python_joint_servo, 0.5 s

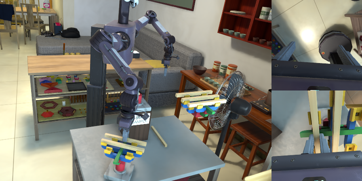R joints 27 108 -64 76 -58 25 -105, 235 -705 177, 1 1 -100, -11 -99 -1, 14. L joints -46 120 25 118 -59 7 138, 398 331 177, 0 0 -100, 0 -100 0, 110. Torso joints 788. Base. Camera 349 -1644 854, -9 91 -41, 98 14 10
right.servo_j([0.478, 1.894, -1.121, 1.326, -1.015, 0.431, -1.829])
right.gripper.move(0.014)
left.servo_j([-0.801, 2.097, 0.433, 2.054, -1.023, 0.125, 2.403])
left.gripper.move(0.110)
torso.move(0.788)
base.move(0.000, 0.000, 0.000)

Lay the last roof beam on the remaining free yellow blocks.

right.servo_j([0.477, 1.924, -1.095, 1.343, -1.043, 0.442, -1.833])
right.gripper.move(0.025)
left.servo_j([-0.800, 2.095, 0.432, 2.054, -1.023, 0.125, 2.401])
